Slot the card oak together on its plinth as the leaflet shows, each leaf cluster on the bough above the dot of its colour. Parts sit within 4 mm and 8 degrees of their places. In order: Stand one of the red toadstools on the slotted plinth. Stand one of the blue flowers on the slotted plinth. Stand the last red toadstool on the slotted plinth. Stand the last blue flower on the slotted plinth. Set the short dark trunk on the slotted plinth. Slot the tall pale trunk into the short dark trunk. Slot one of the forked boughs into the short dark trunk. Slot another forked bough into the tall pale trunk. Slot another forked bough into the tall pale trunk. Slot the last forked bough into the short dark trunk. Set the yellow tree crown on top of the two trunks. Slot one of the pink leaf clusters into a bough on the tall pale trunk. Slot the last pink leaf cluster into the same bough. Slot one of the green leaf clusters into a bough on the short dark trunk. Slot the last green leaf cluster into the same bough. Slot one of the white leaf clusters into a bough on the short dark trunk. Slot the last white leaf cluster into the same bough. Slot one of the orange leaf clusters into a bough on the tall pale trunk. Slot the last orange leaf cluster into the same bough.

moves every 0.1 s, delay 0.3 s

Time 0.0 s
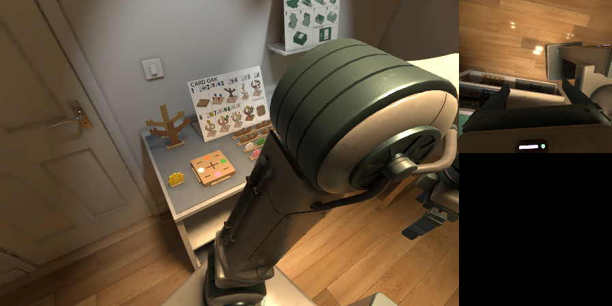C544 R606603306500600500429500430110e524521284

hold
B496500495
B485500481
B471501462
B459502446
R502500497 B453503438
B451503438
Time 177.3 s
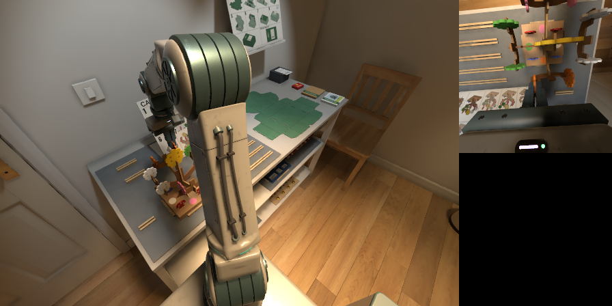C544 R449618382501600499429500429003e494526315

R501505501
R501505500e502501504
R500506500e502501504
R501506501e501501503
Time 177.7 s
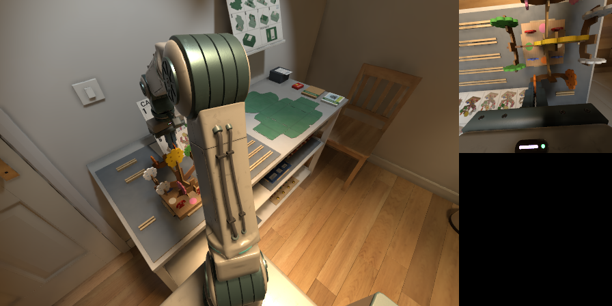C544 R449621383501600499429500429003e493526316

R500505500
R500504500
hold
hold
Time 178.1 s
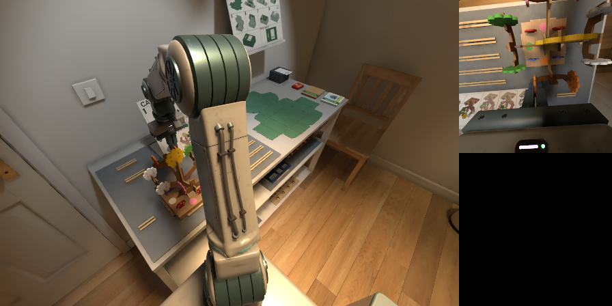C544 R450623383501600499429500429003e494527317

hold
R500500500501500499523
hold
R500500500500500500500
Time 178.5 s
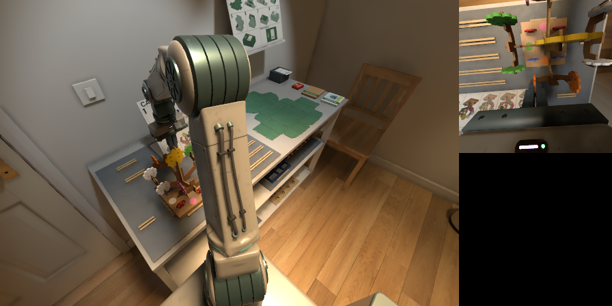C544 R449624383501600499429500429003e494527318

hold
R500496500
R500486500
R501473500
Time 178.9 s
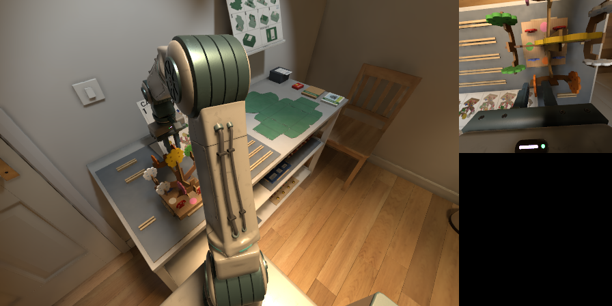C544 R450624383501600500429501429026e494527317

R504460500
R509453500500500500540
R520453501500500500540
R532459501500500500540
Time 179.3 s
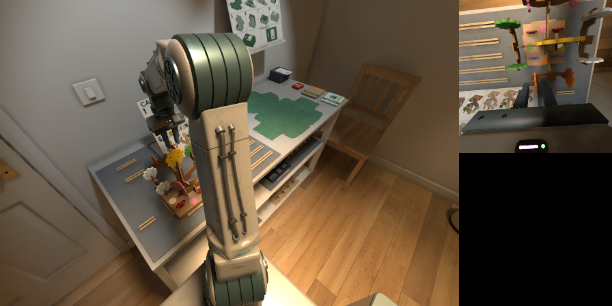C544 R450616383501600500429501429026e494526315

R542470502500500500540
R545481502499500500532
R541491502
R534496502
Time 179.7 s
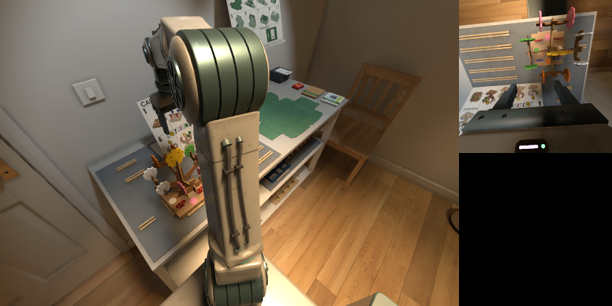C544 R460597383501600500429501429092e498523307

R525499501
R516499500
R507500500
hold
